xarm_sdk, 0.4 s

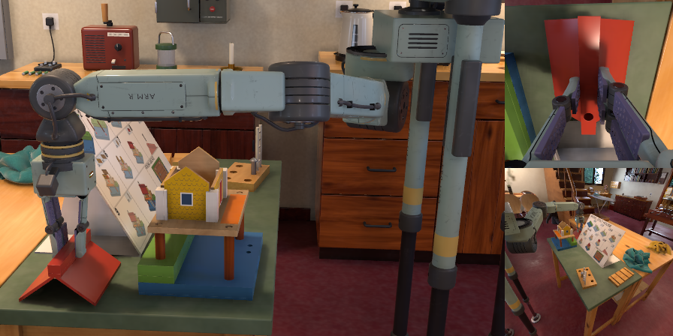R 766 326 67, 0 0 -100, 100 -9 0, 19. Base. Camera 485 1316 510, -1 -95 -30, -100 1 1
arm.set_servo_cartesian([766.1, 326.1, 67.0, -179.8, -0.1, 84.7])
arm.set_gripper_position(138)
base.move(0.0, 0.0, 0.0)

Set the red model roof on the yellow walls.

arm.set_servo_cartesian([765.5, 326.6, 87.0, -179.8, -0.1, 84.7])
arm.set_gripper_position(68)
base.move(-0.1, 0.1, 0.0)
